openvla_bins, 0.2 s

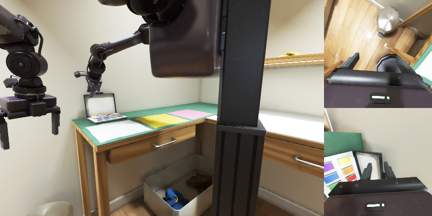R -443 -92 917, -48 61 63, -48 -79 38, 35. L -382 85 440, -16 96 25, 44 -15 89, 110. Base. Camera 1031, 0 -99 -17

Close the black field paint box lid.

127 129 129 128 128 128 82 128 128 128 128 128 128 255 128 128 128
